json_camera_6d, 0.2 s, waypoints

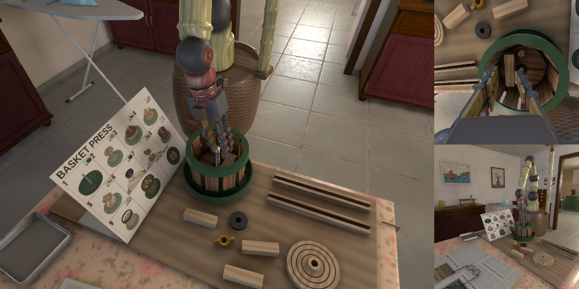R 8 7 762, 21 75 62, -84 -18 51, 36. Base. Camera 1519, 0 -70 -71
{"arm": {"position": [0.008, 0.007, 0.762], "rotation": [-0.499, 0.630, -0.595, -0.840, -0.183, 0.511], "gripper": 0.036}, "base": [0.000, 0.000, 0.000]}

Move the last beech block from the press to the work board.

{"arm": {"position": [0.011, 0.033, 0.786], "rotation": [-0.493, 0.631, -0.598, -0.843, -0.178, 0.507], "gripper": 0.036}, "base": [0.000, 0.000, 0.000]}
